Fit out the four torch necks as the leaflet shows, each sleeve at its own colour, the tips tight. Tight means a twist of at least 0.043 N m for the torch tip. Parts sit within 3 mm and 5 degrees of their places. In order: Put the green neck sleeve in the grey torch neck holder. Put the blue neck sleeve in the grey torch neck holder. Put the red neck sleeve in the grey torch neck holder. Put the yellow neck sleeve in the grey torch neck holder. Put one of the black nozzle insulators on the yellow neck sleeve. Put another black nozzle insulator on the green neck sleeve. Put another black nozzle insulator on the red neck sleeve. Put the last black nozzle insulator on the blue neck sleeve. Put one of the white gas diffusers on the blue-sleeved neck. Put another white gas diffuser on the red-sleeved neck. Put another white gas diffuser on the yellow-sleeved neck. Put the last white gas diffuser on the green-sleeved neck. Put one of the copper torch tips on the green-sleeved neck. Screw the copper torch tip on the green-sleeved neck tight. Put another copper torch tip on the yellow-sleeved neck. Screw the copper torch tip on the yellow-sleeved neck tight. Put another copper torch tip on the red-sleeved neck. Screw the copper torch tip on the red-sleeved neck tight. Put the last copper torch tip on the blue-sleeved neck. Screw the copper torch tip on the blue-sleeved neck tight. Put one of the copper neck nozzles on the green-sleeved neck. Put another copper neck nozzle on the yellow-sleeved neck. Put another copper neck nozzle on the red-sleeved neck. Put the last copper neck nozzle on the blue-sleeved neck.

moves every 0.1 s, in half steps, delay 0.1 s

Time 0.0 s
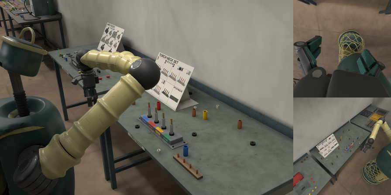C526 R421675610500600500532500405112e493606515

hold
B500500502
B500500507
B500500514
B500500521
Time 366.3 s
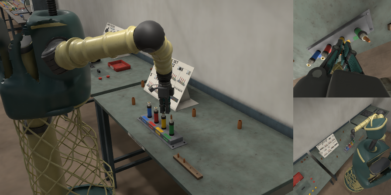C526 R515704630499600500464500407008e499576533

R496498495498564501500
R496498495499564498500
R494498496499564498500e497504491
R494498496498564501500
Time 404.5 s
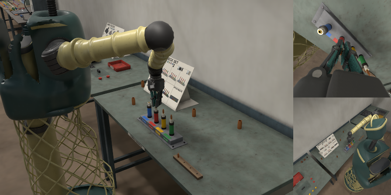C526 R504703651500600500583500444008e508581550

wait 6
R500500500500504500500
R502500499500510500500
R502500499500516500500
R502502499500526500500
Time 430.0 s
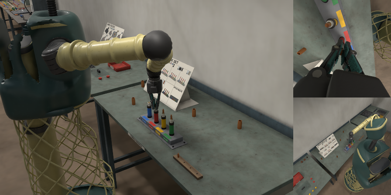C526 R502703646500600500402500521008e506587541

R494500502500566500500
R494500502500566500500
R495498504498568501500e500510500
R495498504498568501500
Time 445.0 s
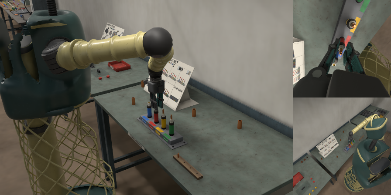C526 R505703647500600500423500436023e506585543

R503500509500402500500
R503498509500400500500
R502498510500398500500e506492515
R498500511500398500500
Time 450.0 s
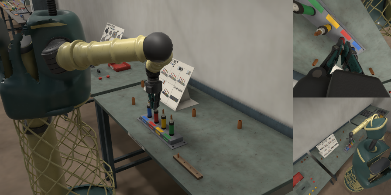C526 R501704647500600500420500560008e507589541

R498498505500564500500
R498498505500566500500
R498498505500566500500
R498498505500562500500
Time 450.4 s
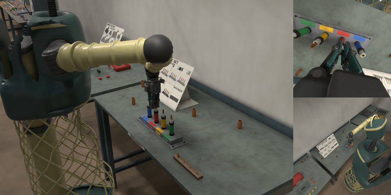C526 R500704648500600500458500591008e507591541

R500498504500546500500e502510499
R501498502500530500500
R501500502500524500500
R501500502499522498500
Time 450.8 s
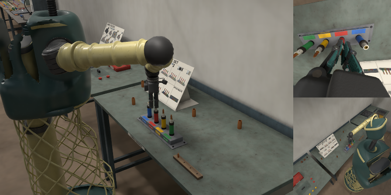C526 R500704649499600500493500600008e507593541

R501500502499522498500
R501500502500520500500
R501500502500520500500
R501500502500522500500
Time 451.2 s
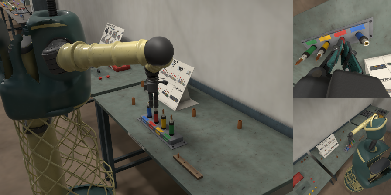C526 R500704649500600500509500600009e507593541

R499500503500522500500
R499500503500522500500
R499500503500522500500
R501500502500522500500
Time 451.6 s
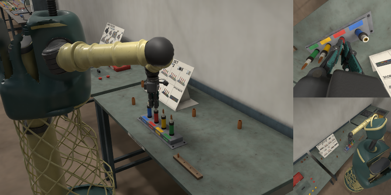C526 R500704650500600500526500597008e508594542

R501500504500532500500e501510497
R501500504500540500500
R501500504500534500500
R501500502500524500500
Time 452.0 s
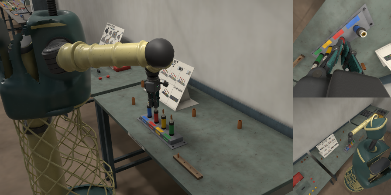C526 R500704650500600500548500588009e508595541

R501500502500514500500
hold
hold
R499500503500506500500
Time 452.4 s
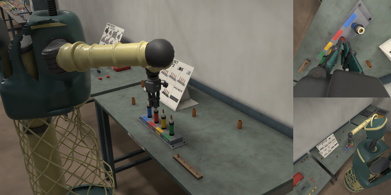C526 R501704650500600500558500581008e508596542

R499500503500512500500
R501500502500518500500
R501500504500524500500
R501500504500528500500
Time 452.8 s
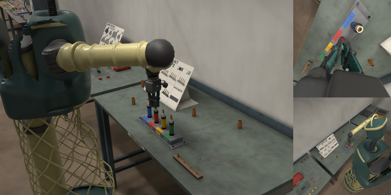C526 R501704651500600500565500576009e508596542

R501500504500528500500
R501500502500526500500
R503500501500526500500
R503500501500522500500e499508496
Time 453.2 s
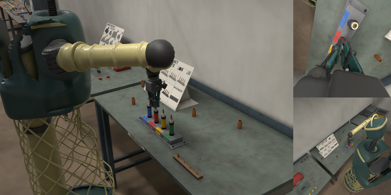C526 R501704651500600500579500561009e508596542

R501500502500516500500
hold
hold
R500500500500500500517
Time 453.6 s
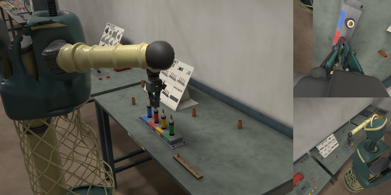C526 R501704651500600500586500551008e508597542

hold
hold
hold
hold
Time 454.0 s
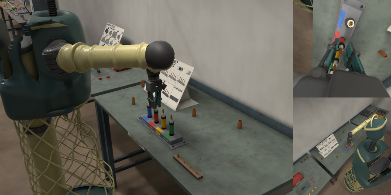C526 R501704651500600500586500551025e508597541

hold
R499492503
R499486503
R500480500
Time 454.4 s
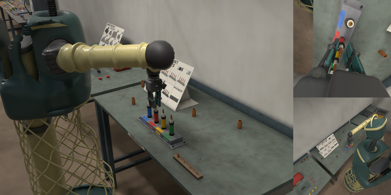C526 R501703651500600500586500551026e508597541

R500474500
R500468500
R501464497500498500500
R508468482500484500500
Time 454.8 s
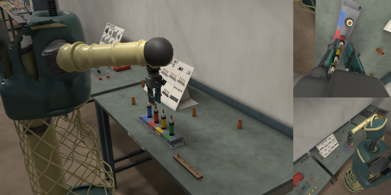C526 R501697651500600500586500551026e507594540

R515478465500470500500
R517490455500464500500e473500455
R521498452500462500500
R523502453498462501500
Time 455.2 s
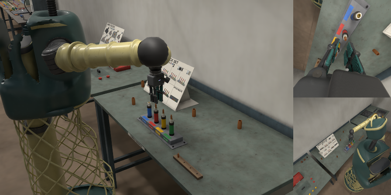C526 R505693643500600500572500569026e502591532

R521500454498464501500
R519498454500464500500
R521500452499464498500e466508455
R521500452499464498500
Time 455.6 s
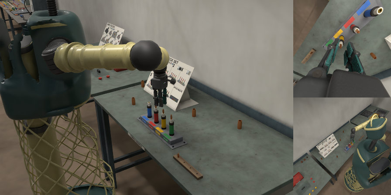C526 R510693633500600500550500587026e495591523

R519500453500464500500
R519498454500462500500
R519500454498462501500
R521498454498464501500
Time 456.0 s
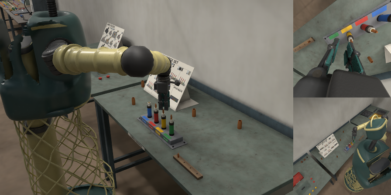C526 R514693622500600500523500597026e488593513

R521498452500464500500
R518500451500464500500
R519500453499464498500
R521500454499464498500
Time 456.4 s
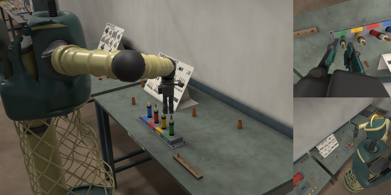C526 R519693611500600500495500600026e480594506

R521500452498462501500
R519502453498462501500
R516506451500464500500e468518471
R512510453500464500500
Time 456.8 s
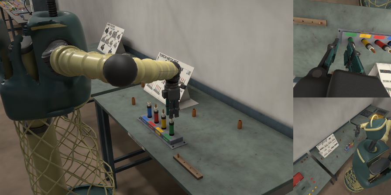C526 R524693600500600500466500594026e473595499

R510514452500464500500
R508514452499464498500
R506516453499464498500
R504518454500462500500
